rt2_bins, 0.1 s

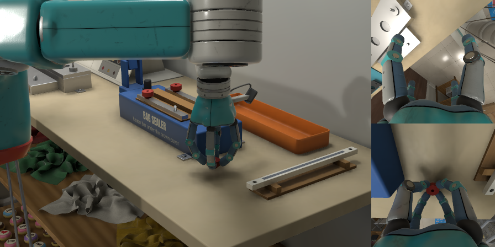R 413 -308 30, -1 1 -100, -76 -65 0, 20, tips 0 -18 123, 17 0 123, 0 16 123, -17 0 122. L 340 336 191, 0 0 -100, 0 -100 0, 126, tips 0 73 123, 73 0 123, 0 -73 123, -73 0 123. Camera -275 -1090 495, 58 73 -35, 78 -63 -2

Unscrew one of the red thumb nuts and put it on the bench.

0 128 128 125 128 128 128 244 128 128 128 129 128 128 128 130 129 126 128 129 128 128 128 128 128 128 0 128 128 128 128 128 128 128 128 128 128 128 128
